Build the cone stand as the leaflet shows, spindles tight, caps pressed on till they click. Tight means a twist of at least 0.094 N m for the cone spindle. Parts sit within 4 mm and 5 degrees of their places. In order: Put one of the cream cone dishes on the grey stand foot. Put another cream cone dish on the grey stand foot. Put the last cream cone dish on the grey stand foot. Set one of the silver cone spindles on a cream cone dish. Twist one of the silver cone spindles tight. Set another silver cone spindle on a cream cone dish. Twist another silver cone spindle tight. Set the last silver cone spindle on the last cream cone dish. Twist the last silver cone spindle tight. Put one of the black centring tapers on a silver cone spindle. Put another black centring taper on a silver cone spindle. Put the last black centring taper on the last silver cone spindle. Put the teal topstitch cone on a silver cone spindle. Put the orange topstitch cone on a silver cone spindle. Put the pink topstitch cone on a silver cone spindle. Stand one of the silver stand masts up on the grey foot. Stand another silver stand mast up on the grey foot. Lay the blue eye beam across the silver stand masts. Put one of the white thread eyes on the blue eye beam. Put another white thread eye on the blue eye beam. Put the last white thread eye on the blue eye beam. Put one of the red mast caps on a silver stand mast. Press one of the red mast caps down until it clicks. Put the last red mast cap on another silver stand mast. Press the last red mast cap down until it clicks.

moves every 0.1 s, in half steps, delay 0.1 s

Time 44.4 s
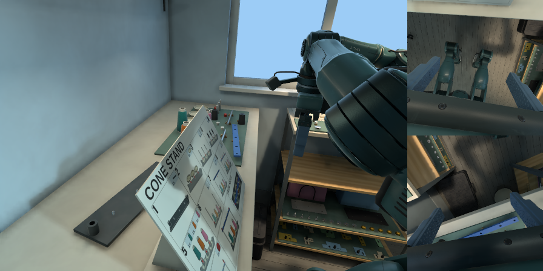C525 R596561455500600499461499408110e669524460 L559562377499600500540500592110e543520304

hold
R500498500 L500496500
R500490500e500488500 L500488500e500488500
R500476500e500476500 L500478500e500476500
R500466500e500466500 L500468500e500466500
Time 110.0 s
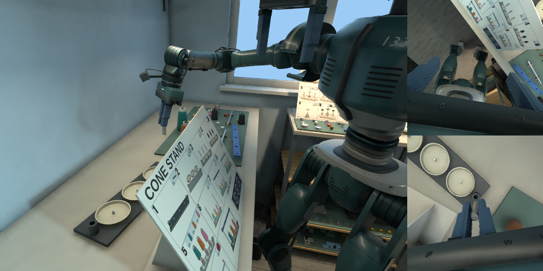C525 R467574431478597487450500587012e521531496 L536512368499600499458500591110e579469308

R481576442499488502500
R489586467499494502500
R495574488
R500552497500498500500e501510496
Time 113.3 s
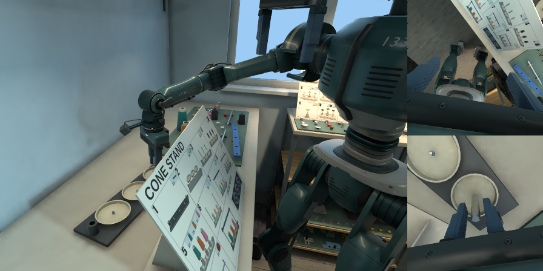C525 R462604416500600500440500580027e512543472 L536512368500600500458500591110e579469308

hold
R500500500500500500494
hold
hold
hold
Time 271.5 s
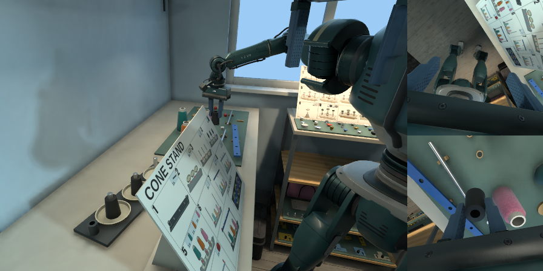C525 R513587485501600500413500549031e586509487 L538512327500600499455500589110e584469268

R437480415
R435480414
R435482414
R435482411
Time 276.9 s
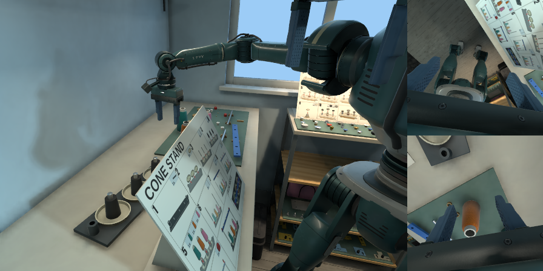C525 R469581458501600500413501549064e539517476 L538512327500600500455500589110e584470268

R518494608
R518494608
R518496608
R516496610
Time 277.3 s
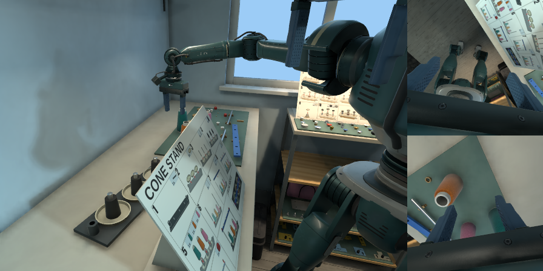C525 R472580481500600500413501549064e546515480 L538512327500600500455500589110e584470268

R518494608
R516494604
R516498596
R512508567
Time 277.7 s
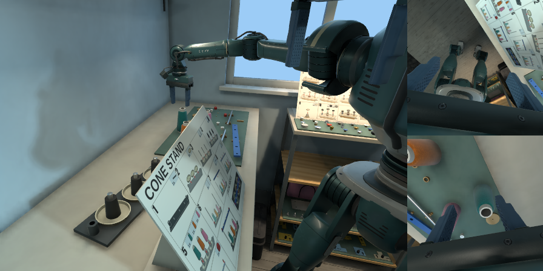C525 R476579504500600499413500549064e546515480 L538512327500600500455500589110e584470268

R506518538
R501516514
hold
R500500500
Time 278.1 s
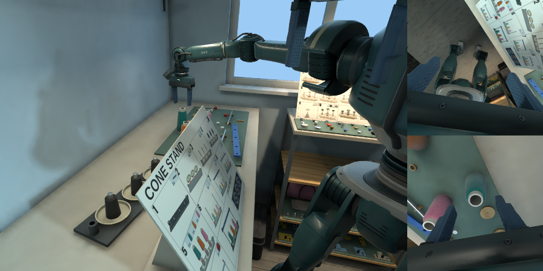C525 R477582512500600500413500549064e543516478 L538512327500600500455500589110e584470268

hold
R500502500
R497518500
R496536499
R497548497
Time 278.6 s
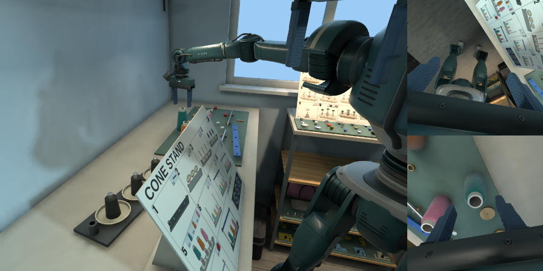C525 R477584512500600500413500549064e543516478 L538512327500600500455500589110e584470268

R500552500
R501546501
R500536500
R500520500
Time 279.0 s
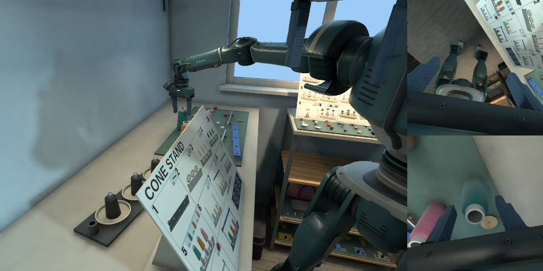C525 R476594512500600500413500549064e540519476 L538512327500600500455500589110e584470268

hold
hold
R501500499500500500473
hold
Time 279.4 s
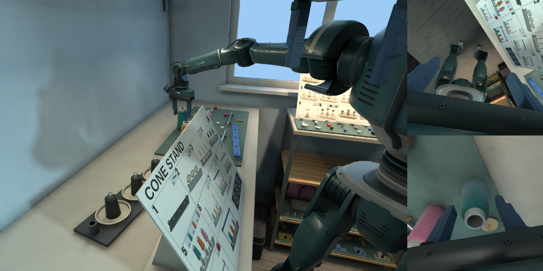C525 R476596512500600500413500549064e539520476 L538512327500600500455500589110e584470268

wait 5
R500500500500500500504
hold
hold
hold
hold
R492484490
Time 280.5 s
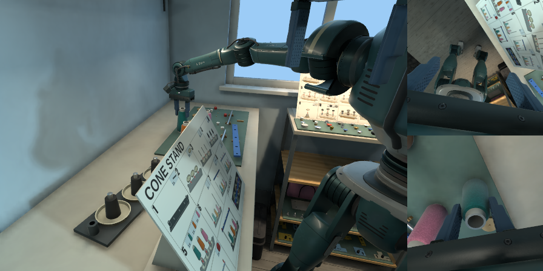C525 R477596511500600500413500549044e539519476 L538512327500600500455500589110e584470268

R482468475
R462468447
R447478422
R439484407
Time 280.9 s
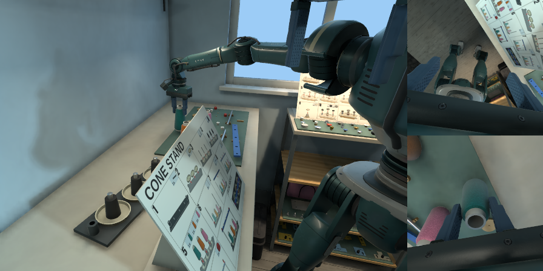C525 R473591506500600500413500549044e539519476 L538512327500600499455500589110e584470268

R438484405
R440482402
R443482399
R446484399
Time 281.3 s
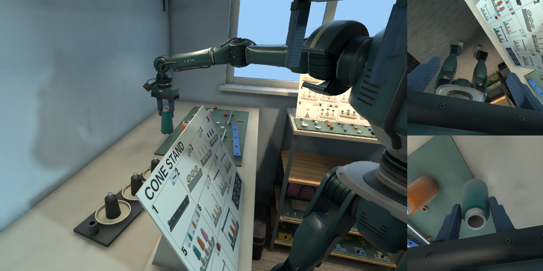C525 R461588488500600500413500549044e532520471 L538512327500600499455500589110e584470268

R451484399
R455482394
R460482396500500503500
R464484394
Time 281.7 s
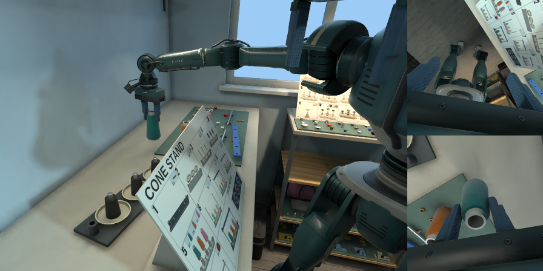C525 R450584467500600500413500549044e524522463 L538512327500600499455500589110e584470268

R467484391
R471482390e464496451
R476482389e467494451
R482482389e468492449
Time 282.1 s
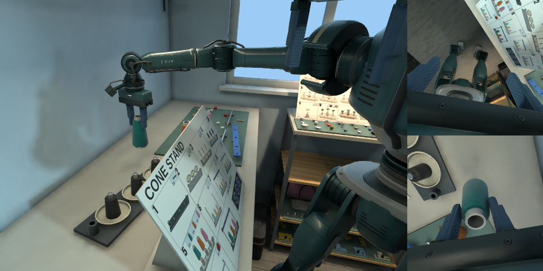C525 R442580441500600500413500549044e516522453 L538512327500600499455500589110e584470268

R486484387
R489484390
R493484388
R498482387
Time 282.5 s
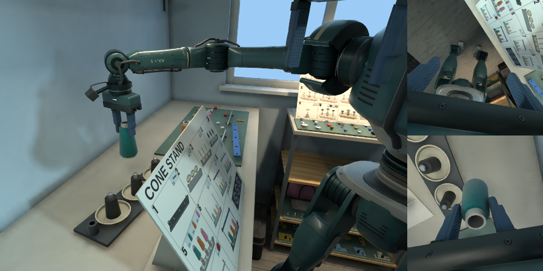C525 R439577417500600500413500549044e509521442 L538512327500600499455500589110e584470268

R502482388
R506482386
R509484389
R510484391
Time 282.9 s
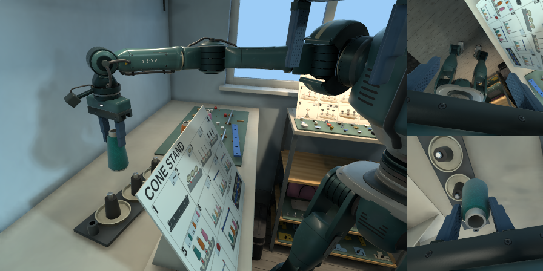C525 R439573393500600500413500549044e505520428 L538512327500600499455500589110e584470268

R510486400
R508498426499500501500
R505510456
R502512483
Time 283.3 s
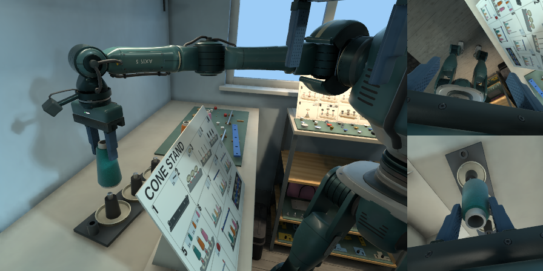C525 R441571372500600500413500549044e503519415 L538512327500600500455500589110e584470268

hold
hold
hold
R499508501500500497500
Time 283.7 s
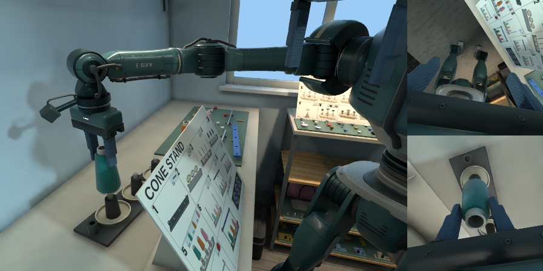C525 R441573370500600500413500549044e503520413 L538512327500600500455500589110e584470268

R497516503
R499518501
R500516500
R500518500
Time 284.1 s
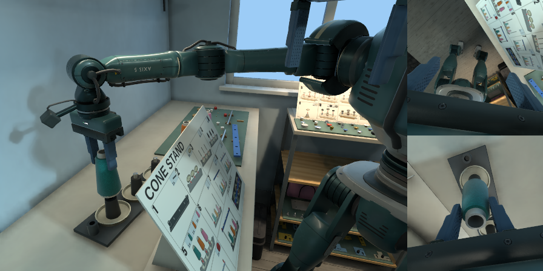C525 R441576370501600500413501549044e503521412 L538512327500600500455500589110e584470268

R500526500501500499500
R500540500
R500550500
R500554500
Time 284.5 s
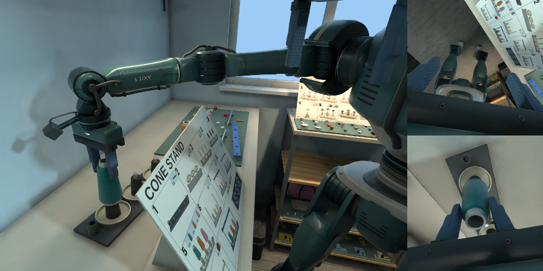C525 R441583370502600500413501549044e503523411 L538512327500600500455500589110e584470268

R500550500
R503538500
R500524500499500501511
R500512503
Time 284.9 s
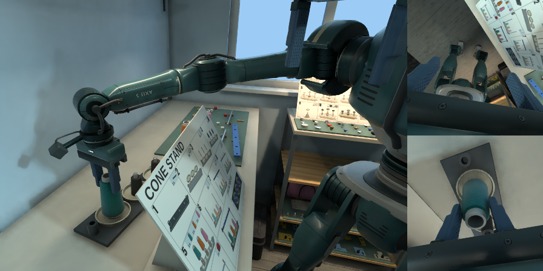C525 R441593370502600500413501549045e504528409 L538512327500600500455500589110e584470268

R500504503500500500500
R500500500
hold
hold
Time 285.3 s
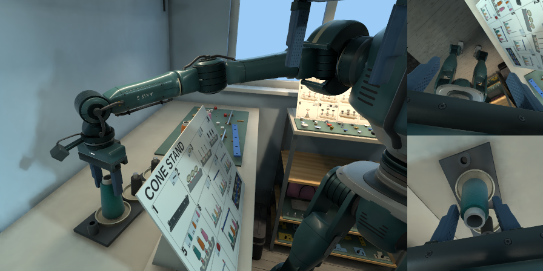C525 R441594370501600500413501549055e504529409 L538512327500600500455500589110e584470268

hold
R500474500
R502450504500500500509
R513444533
R526452564
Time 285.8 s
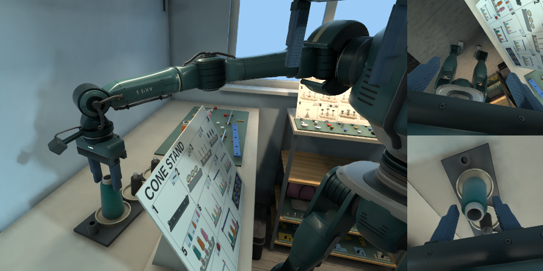C525 R441588371501600500413501549060e503527411 L538512327500600500455500589110e584470268

R537470590
R544486600500500500500
R546496604
R546498604
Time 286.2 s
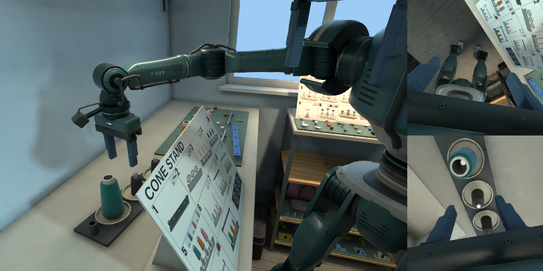C525 R448581388501600500413500549064e507524434 L538512327500600500455500589110e584470268

R546498604
R546496604
R547496605
R546496604500500500500
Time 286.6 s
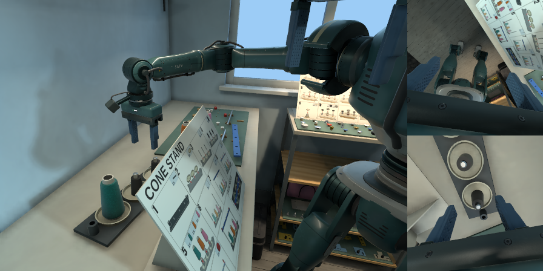C525 R458581410501600500413500549064e517522455 L538512327500600500455500589110e584470268

R545494606
R546496604
R546496601
R544496603
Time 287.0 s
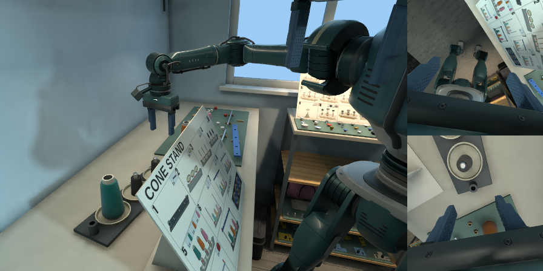C525 R468580432500600500413500549064e532519471 L538512327500600500455500589110e584470268

R544496603
R546494604
R544496600e565486532
R541498592e559492524
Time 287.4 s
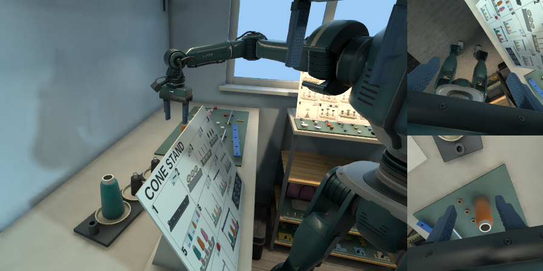C525 R478579454500600500413500549064e547514480 L538512327500600500455500589110e584470268

R527508565
R516518539
R508516515
hold
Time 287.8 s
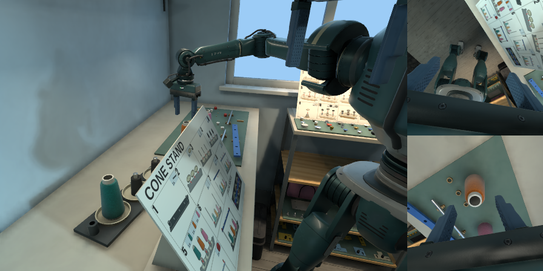C525 R484580469500600500413500549064e556513484 L538512327500600500455500589110e584470268

hold
hold
R500518497
R500538494
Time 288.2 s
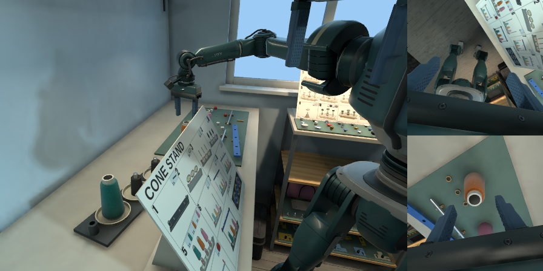C525 R484581469500600500413500549064e556513484 L538512327500600500455500589110e584470268

R500550497
R501552499
R500546500
R500538500
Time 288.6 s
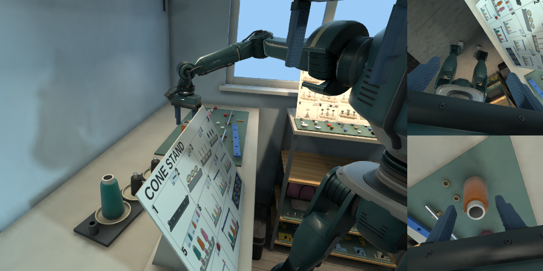C525 R484592468500600500413500549064e554513483 L538512327500600500455500589110e584470268

R500520500
R500506500
hold
R500500500500500500473
hold
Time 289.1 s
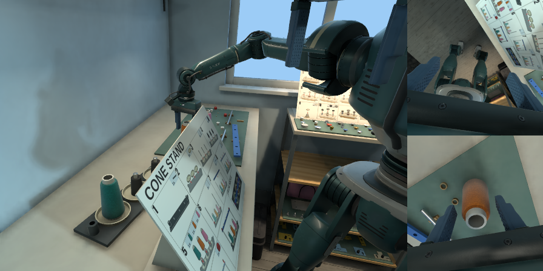C525 R484596468500600500413500549064e552514482 L538512327500600500455500589110e584470268

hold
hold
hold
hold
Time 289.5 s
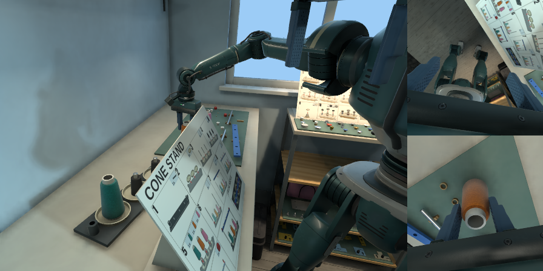C525 R484596468500600500413500549044e552514482 L538512327500600500455500589110e584470268

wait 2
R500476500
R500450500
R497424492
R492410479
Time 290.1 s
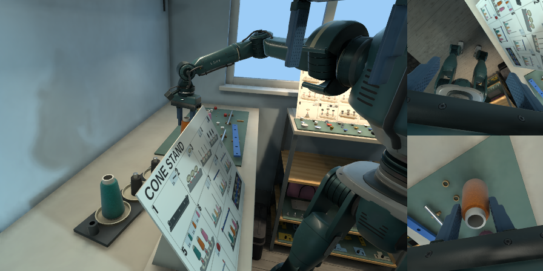C525 R484591468500600500413500549045e554513483 L538512327500600500455500589110e584470268

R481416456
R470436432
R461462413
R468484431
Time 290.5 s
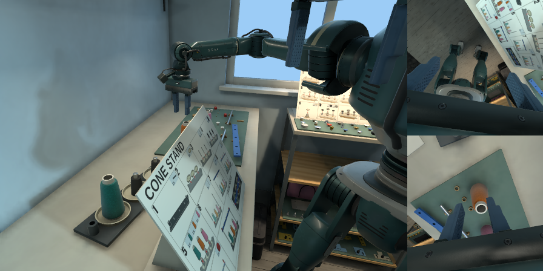C525 R480573457500600500413500549037e552513482 L538512327500600499455500589110e584470268

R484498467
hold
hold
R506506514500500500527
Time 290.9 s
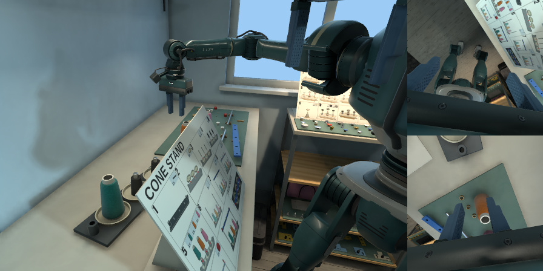C525 R477572451500600500413500549037e545515479 L538512327500600499455500589110e584470268

R513512531
R522518550
R527522562
R528524564
